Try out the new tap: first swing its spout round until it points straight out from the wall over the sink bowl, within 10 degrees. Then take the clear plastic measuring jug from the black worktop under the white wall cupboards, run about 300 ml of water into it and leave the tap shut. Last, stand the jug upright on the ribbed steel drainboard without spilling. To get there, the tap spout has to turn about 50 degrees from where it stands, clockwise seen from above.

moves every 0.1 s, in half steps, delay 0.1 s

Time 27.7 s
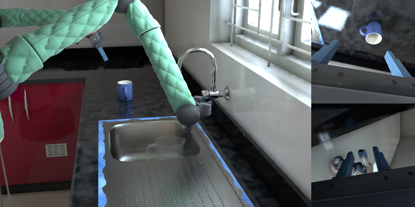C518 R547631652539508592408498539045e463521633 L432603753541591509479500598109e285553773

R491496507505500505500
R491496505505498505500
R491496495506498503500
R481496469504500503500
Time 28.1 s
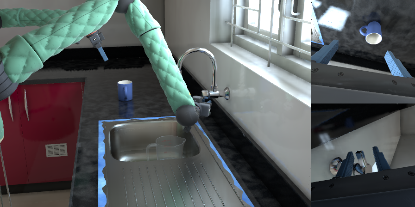C518 R546631653538506592408494538045e464521632 L432603753541591509479500598109e285553773

R470498445499502504500
R453506436491508509500
R441516447485516516503
R440522471481520519500
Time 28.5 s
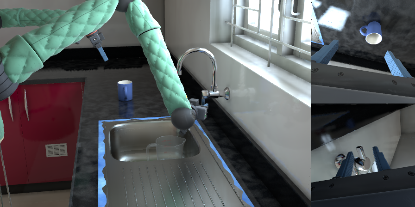C518 R541633643540509591409491541045e464518629 L433603753541591509479500598109e285553773

R443528489479522521500
R449530500479522521500
R449534502478522523500 L498498500
R449532502478522523500
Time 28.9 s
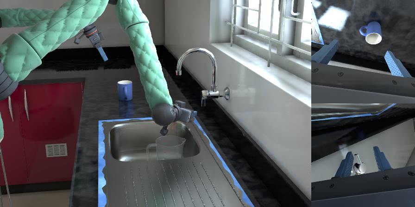C518 R529639640551528581418485556048e456512636 L432603753541591509479500598109e285553773

R449530500478522523503e441494566
R447530500478524523500e422514597
R447528500478524523504e406538623 L496496499
R447528502478522523500e395552630
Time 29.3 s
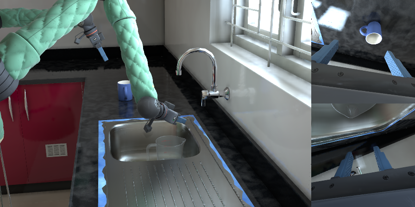C518 R518647640557551564434482573052e438512656 L432603753541591509479500598109e285553773

R445532502476522523500e403542605
R447532500479522521500e423518567
R448528498479524521500e435498541
R446530496478524523500e441492529
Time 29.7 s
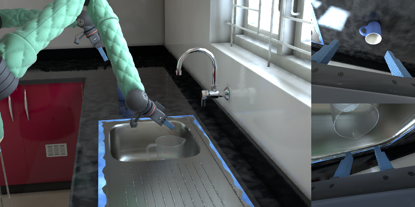C518 R506654640556569545450486585052e420515671 L432603753541591509479500598109e285553773

R448528498478522523503e451488519
R445530500478522523500
R447528500478522523504
R452526499481520521500e475490504
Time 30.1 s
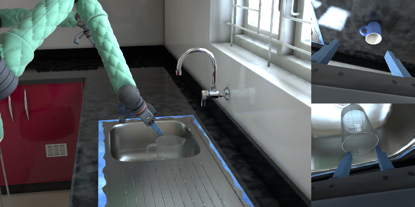C518 R497659640551582527464492593055e412513673 L432603753542591509479500598109e285553773

R460520498485516518500e471506518
R472512498490512513500e477516521
R482506497493506507500e488512514
hold
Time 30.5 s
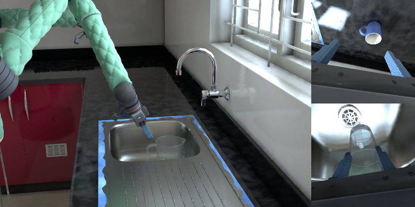C518 R488664640543590511477499597056e404512676 L432603753542591509479500598109e285553773

hold
R501500496
hold
hold
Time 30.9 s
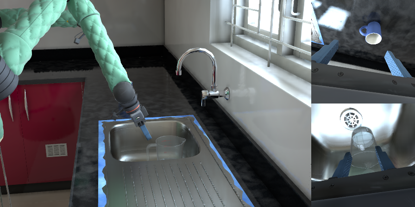C518 R487665640541590509477500597056e403513677 L432603753542591509479500598109e285553773

hold
R500500498
hold
hold
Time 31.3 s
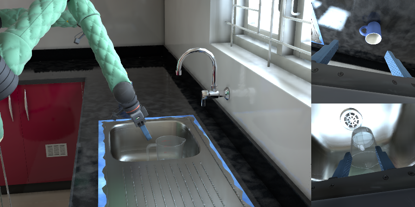C518 R487665640541591510477500597056e404513677 L432603753542591509479500598109e285553773

hold
R503506496
R503518496500502500497
R507534495
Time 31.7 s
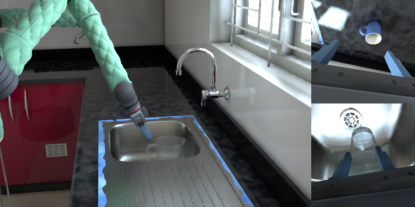C518 R487665640541591510477500597056e404514678 L432603753542591509479500598109e285553773

R511548496
R511562494
R513566494
R513558496
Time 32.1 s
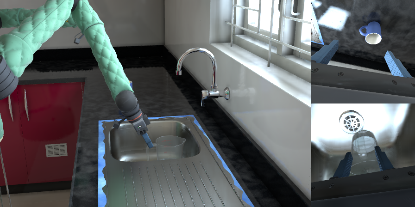C518 R489676639541591509478500598053e408525682 L432603753542591509479500598109e285553773

R513548496502500500497e536550505
R512540498e534540501
R514536498e528538502
R512528502500500500500e520534503
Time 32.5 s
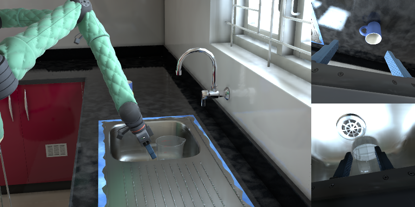C518 R492687639541591510478499598050e414536685 L432603753542591509479500598109e285553773

R508516501e514522502
R504508499
hold
hold
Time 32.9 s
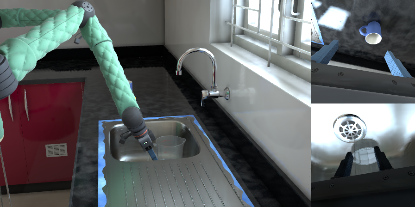C518 R494691640541591509478500598050e416541685 L432603753542591509479500598109e285553773

R498496498500500500460
R500498498500500500460
R500498500500500500460
hold
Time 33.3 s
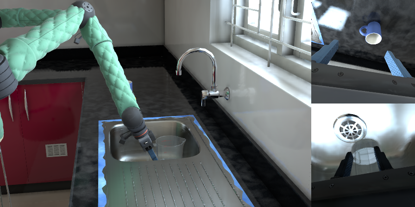C518 R494691640541591509478500598050e416541685 L432603753542591509479500598109e285553773

R498498498500500500472
hold
hold
hold
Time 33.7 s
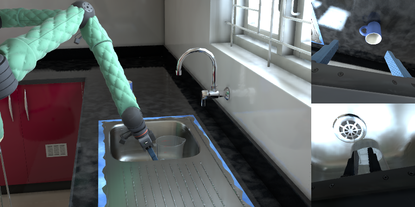C518 R494692640541591509478500598022e415541686 L432603753542591509479500598109e285553773

hold
hold
R500490498
R500478498
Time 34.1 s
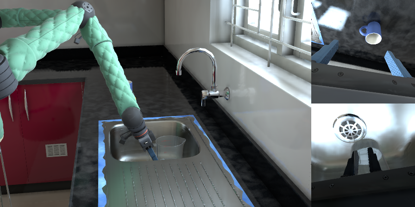C518 R494691640541591509478500598022e415541686 L432603753542591509479500598109e285553773

R501458496
R497440491
R496416483500496498500
R492404471500492498500e491422466
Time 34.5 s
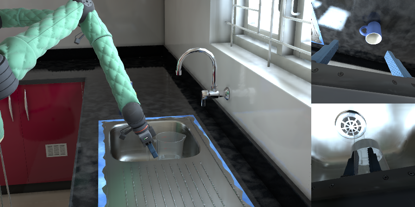C518 R494685639540591509478500598022e415533683 L432603753541591509479500598109e285553773

R492396460500490498500e490416460
R491396454500490498500e489418456
R491392454501490496500e483414451
R489396452501490496500
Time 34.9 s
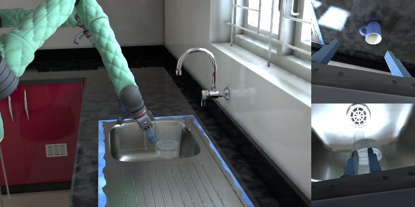C518 R493664632539591512472500596022e412513674 L432603753542591509479500598109e285553773

R490400446500488498500
R491408438500488498500
R496424422500486498500e509444443
R498440409500486498500e529460440
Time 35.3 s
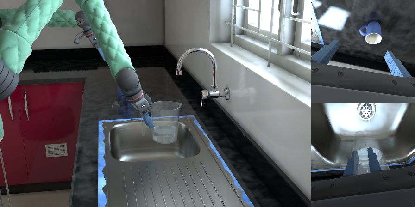C518 R490642619538591516462500593022e409492658 L432603753542591509479500598109e285553773

R504462395500486498500e553482445
R504482391500488498500e568502454
R507494388500488498500e581508450
R507496390500488498500e581512444
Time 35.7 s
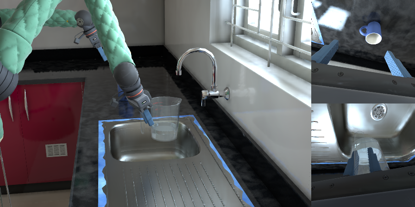C518 R491636598536591520453499588022e423487644 L432603753541591509479500598109e285553773

R505498387501488496500e580512437
R505496387501488496500e577514433
R503496389500486498500e573514430
R504496393500486498500e569514430
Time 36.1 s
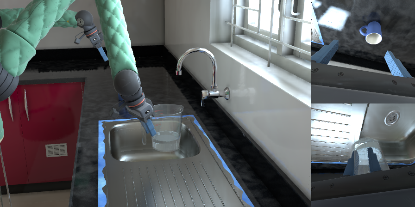C518 R492637577534591523445499584022e436488632 L433603753541591509479500598109e285553773

R503496391500488498500e566516425
R504496391500488498500e560518424
R505496389500488498500e557520422
R503496391501488496500e553520419
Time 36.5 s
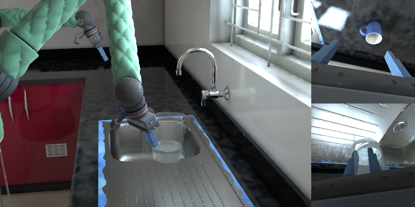C518 R493637554531591527437499577022e450490614 L433603753541591509479500598109e285553773

R502496393501488496500e548520422
R504496395500488498500e546524424
R503502412500490498500e539526433
R501510429500492498500e535526443
